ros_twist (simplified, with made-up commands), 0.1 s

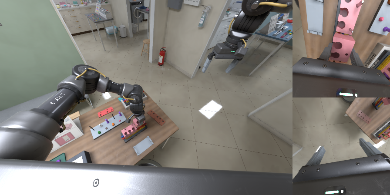R 560 -337 1315, 0 0 -100, 0 100 0, 110. L 441 71 943, 0 0 -100, 79 61 0, 53. Base. Camera 126 3 1618, 62 3 -78, 4 -100 0

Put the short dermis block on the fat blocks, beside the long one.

right_twist: {linear: {x: 0.000, y: 0.000, z: 0.000}, angular: {x: 0.00, y: 0.00, z: 0.00}}
right_gripper: {position: 0.110}
left_twist: {linear: {x: 0.004, y: 0.001, z: -0.068}, angular: {x: 0.00, y: 0.00, z: 0.00}}
left_gripper: {position: 0.043}
cmd_vel: {linear: {x: 0.000, y: 0.000}, angular: {z: 0.00}}
